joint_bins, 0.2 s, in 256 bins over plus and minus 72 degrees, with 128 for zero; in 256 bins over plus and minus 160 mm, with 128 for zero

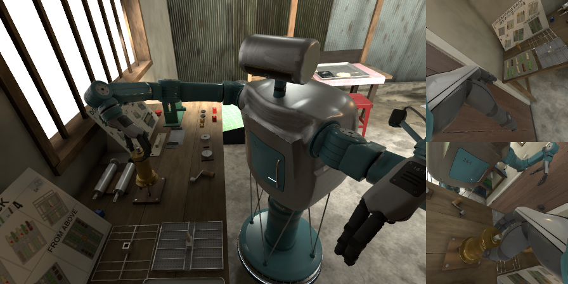R joints 113 24 -79 50 126 -104 -83, 580 -160 192, 1 2 -100, -49 87 1, 52, tips 14 13 124, 21 80 126, 5 80 125. L joints -61 82 136 119 105 -109 25, 328 440 306, 0 0 -100, -100 0 0, 96, tips 15 12 123, 21 -106 124, 4 -106 125. Torso joints 184. Base. Camera 631 523 642, -36 -74 -56, -88 47 -6

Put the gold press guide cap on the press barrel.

126 130 128 131 127 130 129 101 128 128 128 128 128 128 128 128 128 128 128 128 128 128 128 128 255 128 128 128 128 128 128 128 128 128 128 128 128 128
